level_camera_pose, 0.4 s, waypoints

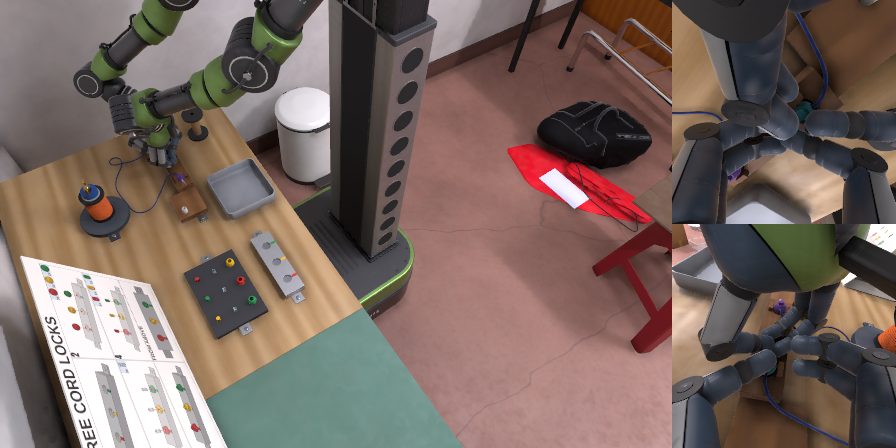R -441 961 875, 48 42 -77, -72 -31 -62, 12, tips 0 -15 130, 12 14 131, -12 14 131. L -418 989 866, 0 100 0, 28 0 96, 0, tips 0 5 127, 12 -5 130, -12 -4 130. Base. Camera 1018, 0 83 56, 100 0 0
R390740469548542423428469438012t500500500i500500500m500500500 L396747466500600500528500596000t500500500i500500500m500500500 B500500500

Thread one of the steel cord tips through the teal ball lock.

R390740469548542423428469438013m500499500 L395746466500600500529500596000t500500501i500501499m500501500 B500500501
